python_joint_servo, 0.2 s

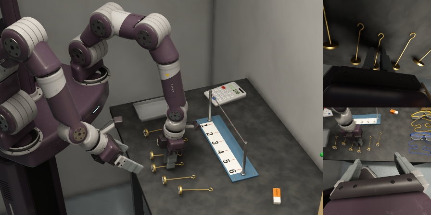R joints 2 -7 45 126 108 36 18, 365 -77 221, 41 54 -73, 82 -57 5, 94. L joints -4 37 39 95 -159 -16 29, 376 146 24, -10 -9 -99, 72 -70 -1, 20. Torso joints 802. Camera 1017 -1050 1288, -39 70 -60, 89 46 -3
right.servo_j([0.038, -0.129, 0.792, 2.207, 1.890, 0.624, 0.313])
right.gripper.move(0.094)
left.servo_j([-0.066, 0.648, 0.674, 1.652, -2.783, -0.278, 0.514])
left.gripper.move(0.020)
torso.move(0.802)

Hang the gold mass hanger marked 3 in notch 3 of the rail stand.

right.servo_j([0.039, -0.131, 0.792, 2.209, 1.891, 0.625, 0.312])
left.servo_j([-0.067, 0.670, 0.693, 1.628, -2.746, -0.260, 0.484])
left.gripper.move(0.017)
